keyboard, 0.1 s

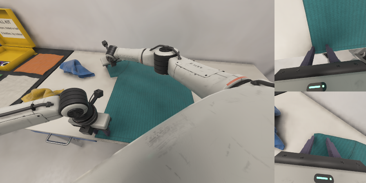R -211 474 644, -31 73 60, 89 0 46, 50. L -163 478 138, 0 100 0, 99 0 -14, 46. Base. Head -32 52. Camera 1293, 0 78 62, 100 0 0

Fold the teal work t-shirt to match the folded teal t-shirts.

R> f1 L> f1
